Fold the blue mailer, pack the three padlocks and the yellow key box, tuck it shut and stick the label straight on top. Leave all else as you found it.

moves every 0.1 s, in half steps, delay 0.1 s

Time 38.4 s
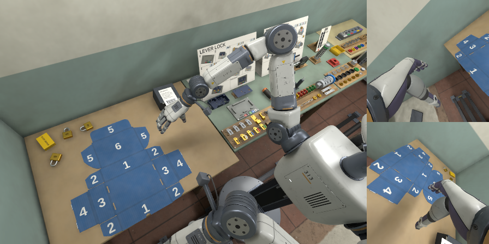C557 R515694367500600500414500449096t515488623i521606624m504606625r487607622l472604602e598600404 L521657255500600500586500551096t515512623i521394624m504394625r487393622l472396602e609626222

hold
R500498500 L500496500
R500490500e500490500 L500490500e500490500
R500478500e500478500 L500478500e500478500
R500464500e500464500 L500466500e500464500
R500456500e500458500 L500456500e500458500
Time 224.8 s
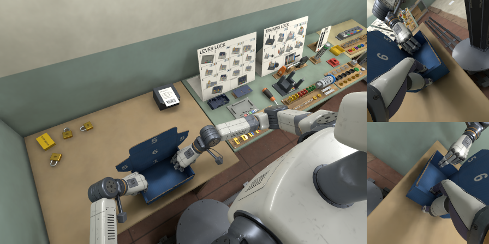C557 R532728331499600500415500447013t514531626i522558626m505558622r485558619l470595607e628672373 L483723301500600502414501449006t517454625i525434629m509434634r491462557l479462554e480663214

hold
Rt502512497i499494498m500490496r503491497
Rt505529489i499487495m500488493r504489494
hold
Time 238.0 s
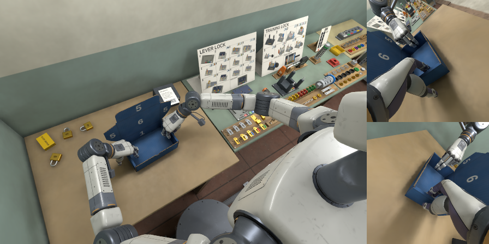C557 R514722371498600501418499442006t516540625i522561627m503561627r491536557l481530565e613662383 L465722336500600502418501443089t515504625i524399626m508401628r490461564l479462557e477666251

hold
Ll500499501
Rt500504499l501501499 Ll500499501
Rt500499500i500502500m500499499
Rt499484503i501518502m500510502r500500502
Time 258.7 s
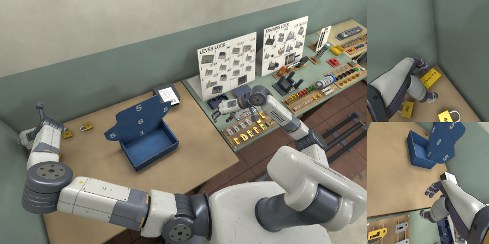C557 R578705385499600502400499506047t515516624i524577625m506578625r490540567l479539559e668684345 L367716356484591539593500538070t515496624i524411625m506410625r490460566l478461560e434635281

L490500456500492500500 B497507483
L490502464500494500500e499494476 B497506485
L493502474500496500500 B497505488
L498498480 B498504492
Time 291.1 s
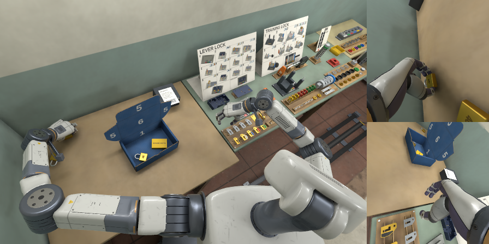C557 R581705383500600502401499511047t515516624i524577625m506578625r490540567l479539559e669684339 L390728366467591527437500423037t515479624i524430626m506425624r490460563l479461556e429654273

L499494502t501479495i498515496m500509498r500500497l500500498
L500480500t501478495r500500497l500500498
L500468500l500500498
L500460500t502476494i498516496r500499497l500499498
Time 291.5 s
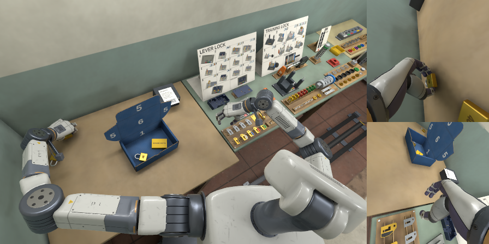C557 R581705383500600502401499511047t515516624i524577625m506578625r490540567l479539559e669684339 L389726366467591527437500423036t515480624i524430626m506427624r490460559l479461554e429652273

L502466501t502478495i498515496
L500478500t503475493i497517495m500509498l500499499
Lt503472491i497519494m499510497r499499499l500499499
Lt503469490i497520493m499512496
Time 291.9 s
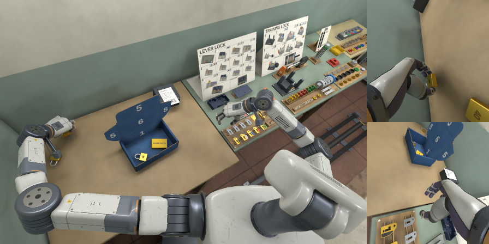C557 R581705383500600502401499511047t515516624i524577625m506578625r490540567l479539559e669684339 L390721366467591527437500423035t515479624i524430626m506427625r490459557l479459552e429648273

Lr500499499l500499499
L500494500r500499499
L502474501
L505450497
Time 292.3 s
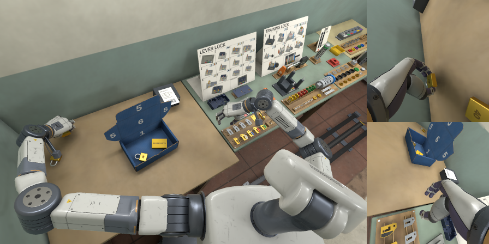C557 R581705383500600502401499511047t515516624i524577625m506578625r490540567l479539559e669684339 L389720366467591527437500423035t515479624i524430626m506427624r490458556l478458551e429647272

L529440474500502500500
L553448447500506500500
L572466424500506500500
L579480415500506500500
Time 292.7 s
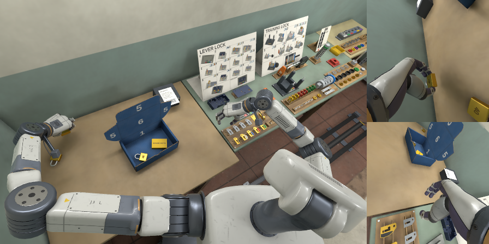C557 R581705383500600502401499511047t515516624i524577625m506578625r490540567l479539559e669684339 L396711360467590528435500424035t515479624i524430626m506427624r490458556l478458551e432629266

L583490413498508499500
L583492416500510497500
L587490418500510497500e534458422
L591486422500508500500
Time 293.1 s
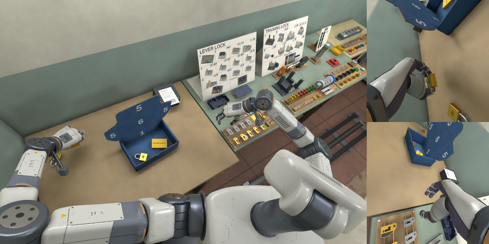C557 R581705383500600502401499511047t515516624i524577625m506578625r490540567l479539559e669684339 L415708341470591530431500428035t515479624i524430626m506427624r490458556l478458551e439618251

L596484429500508500500
L600484437498510499500
L604482451498512499500
L608482469498510499500
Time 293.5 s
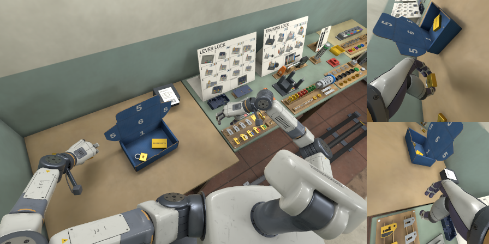C557 R581705383500600502401499511047t515516624i524577625m506578625r490540567l479539559e669684339 L431706329471591531427500432035t515479624i524430626m506427624r490458556l478458551e447610239

L611484500500510500500
L607490530500510500500
L597494558498510499500
L589498574498508499500
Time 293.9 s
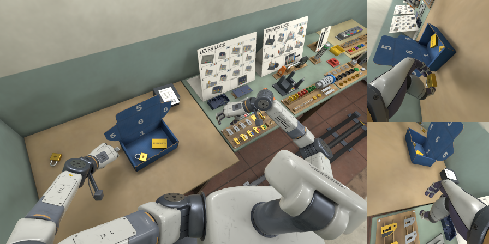C557 R581705383500600502401499511047t515516624i524577625m506578625r490540567l479539559e669684339 L453703331473590533423500437035t515479624i524430626m506427624r490458556l478458551e450604243

L584500583501508498500
L581502584501508498500
L571516578501506498500
L558538565501506498500
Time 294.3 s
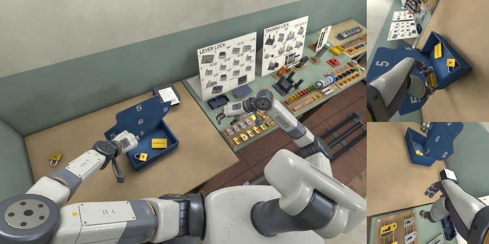C557 R581705383500600502401500511047t515516624i524577625m506578625r490540567l479539559e669684339 L469703347475591533419499441035t515478624i524430626m506427624r490458556l478458551e446602264

L534566540
L512582517
L500586503
L498576499502500501500
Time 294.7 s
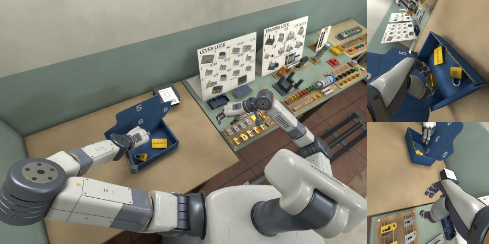C557 R581705383500600502401500511047t515516624i524577625m506578625r490540567l479539559e669684339 L476719354476591534418500442035t515478624i524430626m506427624r490458556l478458551e438614277

L500558500
L500538500
L500518500
hold
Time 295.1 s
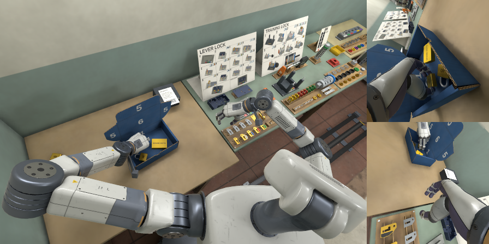C557 R581705383500600502401499511047t515516624i524577625m506578625r490540567l479539559e669684339 L476727354476591535418500443035t515479624i524431625m505427624r490458556l478458551e435622279

hold
hold
Lt502476494i498515496m501509498
Lt500492499i499505499m500503500
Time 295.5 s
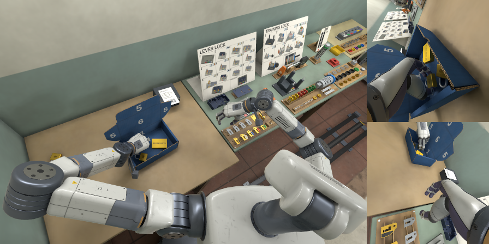C557 R581705383500600502401499511047t515516624i524577625m506578625r490540567l479539559e669684339 L476727354476590535418500443035t515479624i524431625m505427624r490458556l478458551e435623279

Lt500501500i500499500m500499500
Lt500503500i500497500m500497500
Lt500504500i500495500m500494501
Lt500505500i500493500m500492501r500500503l500501504
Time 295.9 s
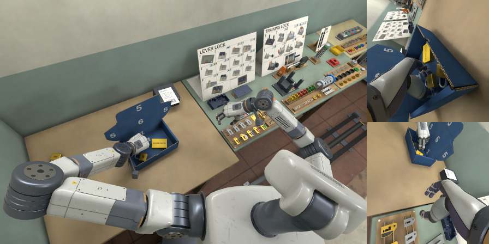C557 R581705383500600502401499511047t515516624i524577625m506578625r490540567l479539559e669684339 L476727354476591535418500443041t515482624i523428626m505425624r490458556l478458551e435623279

Lt500503500i500495500m501494501r500501504l500501503
L500500500t500501500m501500501r500502507l501502505
L500496500t500499500m501503500r500501504l500500503
L500478500m500503500r500500503l500500503
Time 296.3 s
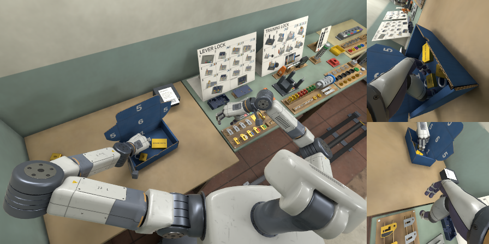C557 R581705383500600502401499511047t515516624i524577625m506578625r490540567l479539559e669684339 L475727354476591534418500442049t515485624i523422626m506421625r490459562l478460556e435623279

L500454500r500500502l500500502
L502426501r500500502
L500412497500498500500r500500502l500500501
L489414486500488497500r500500502l501500501
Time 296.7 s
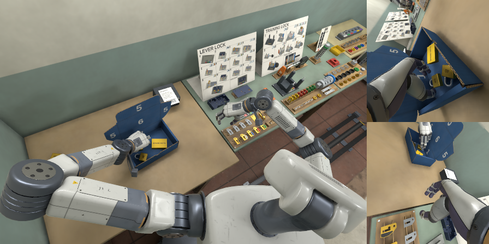C557 R581705383500600502401499511047t515516624i524577625m506578625r490540567l479539559e669684339 L475717354475591535418500442048t515485624i523422626m506422625r490459564l478460558e440611275

L473426473497478495500
L459454459493468492500r500501501
L452478451495464491500l500501501
L451494450495460491500
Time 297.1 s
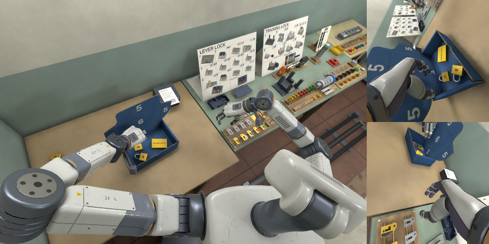C557 R581705383499600502401499511047t515516624i524577625m506578625r490540567l479539559e669684339 L470705347474592528429501430048t515485624i523422626m506422625r490460566l479460559e447601263

L449496449495460491500
L447496447492460491500
L449496449492460491500
L448496450493458492500
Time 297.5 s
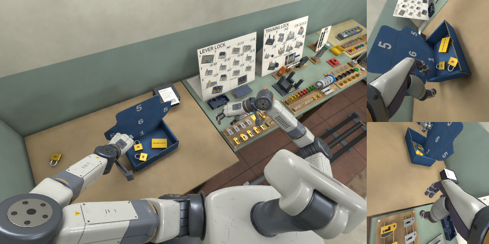C557 R581705383500600502401499511047t515516624i524577625m506578625r490540567l479539559e669684339 L459704335474595516453502412048t515485624i523422626m506422625r490460566l479461559e451598252

L448496456495458491500
L447498460495460491500
L447498470495460491500
L447502480496460489500
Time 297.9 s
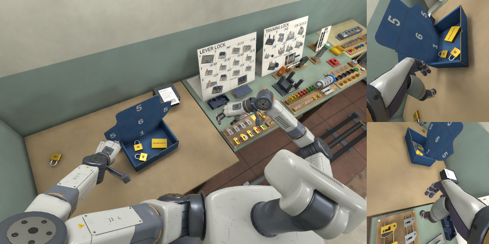C557 R581705383500600502401499511047t515516624i524577625m506578625r490540567l479539559e669684339 L450703328477597507476502403048t515485624i523422626m506422625r490460566l479461559e456595247

L446502490498460490500
L446506500500460490500
L447506508500460490500
L448508517500460490500
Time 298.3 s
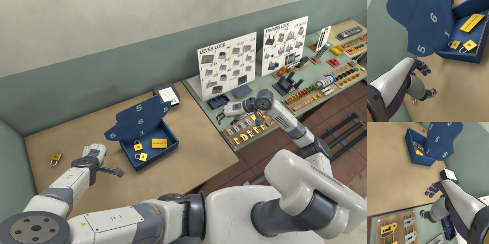C557 R581705383500600502401499511047t515516624i524577625m506578625r490540567l479539559e669684339 L439704326483599501504502400048t515485624i523422626m506422625r490460566l479461559e455595250

L447508524500460490500e489498545
L447510524503460490500e486502546
L448510523503460490500e487504541
L447508518505460491500e488506537
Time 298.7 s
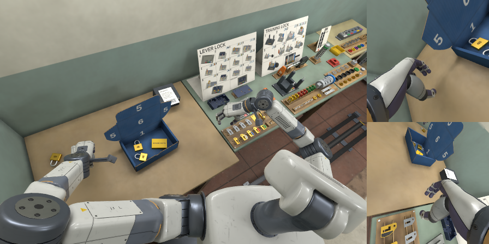C557 R581705383500600502401499511047t515516624i524577625m506578625r490540567l479539559e669684339 L429706330491600498531501405048t515485624i523422626m506422625r490460566l479461559e453595258

L448506517505460491500e489506532
L445504514506458492500
L446502513506458492500
L447502508508460493500
